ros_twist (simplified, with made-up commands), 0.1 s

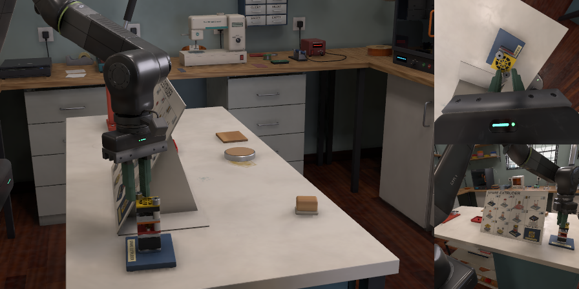R 503 -408 125, 0 0 -100, -84 -55 0, 21. Base. Camera 504 -1413 519, 14 95 -29, 99 -15 -2

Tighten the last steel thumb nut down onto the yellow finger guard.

twist: {linear: {x: -0.002, y: 0.002, z: -0.008}, angular: {x: 0.02, y: 0.01, z: 0.20}}
gripper: {position: 0.010}
cmd_vel: {linear: {x: 0.000, y: 0.000}, angular: {z: 0.00}}
